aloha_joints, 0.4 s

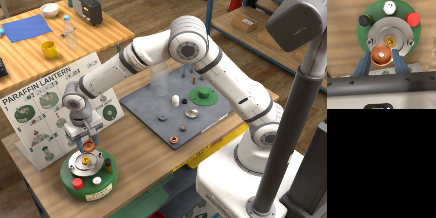R joints -50 36 92 0 53 52, 433 443 173, 0 -1 -100, 3 100 -1, 43. Torso joints 559. Base. Camera -320 721 1074, 56 -45 -69, -63 -78 0
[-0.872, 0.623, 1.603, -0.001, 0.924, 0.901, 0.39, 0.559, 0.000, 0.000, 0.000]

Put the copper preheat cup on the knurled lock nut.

[-0.905, 0.669, 1.562, 0.004, 0.915, 0.932, 0.30, 0.559, 0.000, 0.000, 0.000]
